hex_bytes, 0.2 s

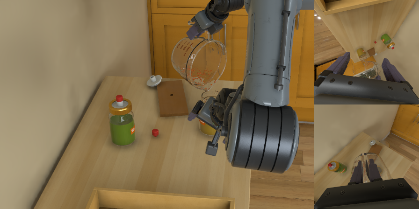R 83 672 1529, -45 71 54, 76 0 64, 19. L 95 735 1091, -19 71 68, -81 -50 30, 94. Base. Camera 1003, -3 52 85, 100 5 0

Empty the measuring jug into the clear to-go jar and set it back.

800800800800800800FFF800800800800800800000800800800
